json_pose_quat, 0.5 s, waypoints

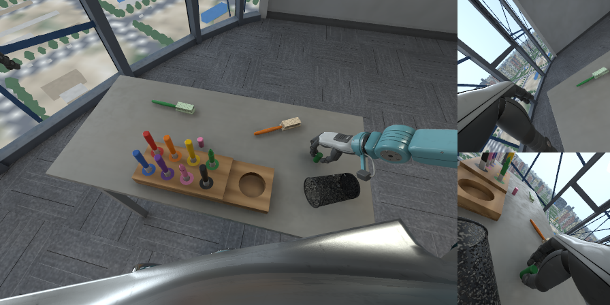R 397 -361 33, 5 3 -100, 85 52 5, 18, tips 15 30 124, 21 62 126, 4 64 125. L 559 410 308, 14 -3 -99, -98 17 -14, 96, tips 15 12 123, 21 -106 124, 4 -106 125. Base. Head -10 60. Camera 128 -12 616, 50 -9 -86, -18 -98 0
{"right": {"position": [0.397, -0.361, 0.033], "rotation": [0.013, 0.487, 0.873, 0.022], "gripper": 0.018, "thumb": [0.015, 0.030, 0.124], "index": [0.021, 0.062, 0.126], "middle": [0.004, 0.064, 0.125]}, "left": {"position": [0.559, 0.410, 0.308], "rotation": [0.044, -0.642, 0.764, -0.055], "gripper": 0.096, "thumb": [0.015, 0.012, 0.123], "index": [0.021, -0.106, 0.124], "middle": [0.004, -0.106, 0.125]}, "base": [0.000, 0.000, 0.000], "head": [-0.181, 1.040]}

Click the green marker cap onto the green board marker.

{"right": {"position": [0.398, -0.356, 0.049], "gripper": 0.000, "thumb": [0.016, 0.037, 0.123], "index": [0.021, 0.057, 0.124], "middle": [0.004, 0.061, 0.125]}}
